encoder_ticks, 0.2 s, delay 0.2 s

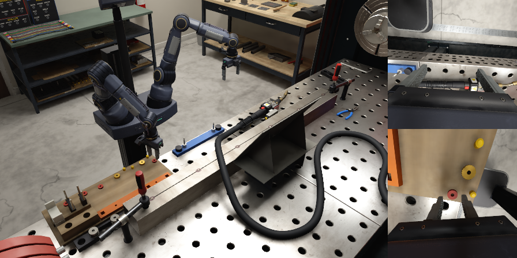R joints -3 41 5 109 -37 41 -68, 401 -152 907, 0 0 -100, -96 -27 0, 39. L joints 4 9 -45 89 -8 70 -46, 278 530 1099, 0 0 -100, 0 100 0, 110. Torso joints 557. Base. Camera 1516 -765 1988, -63 50 -59, 64 77 -2
2011,2511,2108,3288,1630,2516,1279,39,2094,2155,1535,3064,1954,2847,1526,110,557,0,0,2048

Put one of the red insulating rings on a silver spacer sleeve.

2014,2556,2089,3290,1601,2467,1301,39,2094,2155,1535,3064,1955,2847,1525,110,557,0,0,2048
